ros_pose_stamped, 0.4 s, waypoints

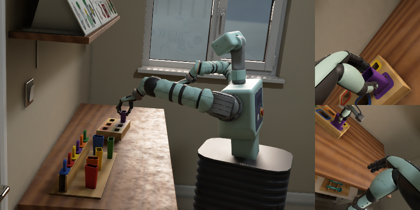R 407 -231 165, 0 0 -100, 100 0 0, 81, tips 13 -10 103, 18 89 104, 3 90 105. L 630 -16 86, 11 5 -99, -96 -24 -12, 20, tips 13 -23 104, 20 -56 105, 5 -56 104. Base. Camera -236 1847 691, 33 -91 -26, -93 -36 8
right_pose: {position: {x: 0.4070, y: -0.2308, z: 0.1647}, orientation: {x: -0.707, y: -0.707, z: 0.000, w: 0.001}}
right_gripper: {position: 0.0806}
right_thumb: {thumb_x: 0.0126, thumb_y: -0.0104, thumb_z: 0.1033}
right_index: {index_x: 0.0178, index_y: 0.0890, index_z: 0.1043}
right_middle: {middle_x: 0.0034, middle_y: 0.0896, middle_z: 0.1053}
left_pose: {position: {x: 0.6303, y: -0.0161, z: 0.0864}, orientation: {x: -0.786, y: 0.616, z: -0.028, w: 0.055}}
left_gripper: {position: 0.0202}
left_thumb: {thumb_x: 0.0129, thumb_y: -0.0233, thumb_z: 0.1039}
left_index: {index_x: 0.0197, index_y: -0.0561, index_z: 0.1048}
left_middle: {middle_x: 0.0052, middle_y: -0.0562, middle_z: 0.1045}
base: {forward: 0.0000, left: 0.0000, turn_left: 0.000}

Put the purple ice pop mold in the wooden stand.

right_pose: {position: {x: 0.4068, y: -0.2308, z: 0.1647}, orientation: {x: -0.707, y: -0.707, z: 0.000, w: 0.001}}
right_thumb: {thumb_x: 0.0126, thumb_y: -0.0103, thumb_z: 0.1033}
left_pose: {position: {x: 0.6304, y: -0.0162, z: 0.0860}, orientation: {x: -0.786, y: 0.615, z: -0.031, w: 0.057}}
left_gripper: {position: 0.0065}
left_thumb: {thumb_x: 0.0129, thumb_y: -0.0309, thumb_z: 0.1019}
left_index: {index_x: 0.0197, index_y: -0.0526, index_z: 0.1038}
left_middle: {middle_x: 0.0052, middle_y: -0.0527, middle_z: 0.1030}
base: {forward: 0.0001, left: -0.0002, turn_left: 0.000}
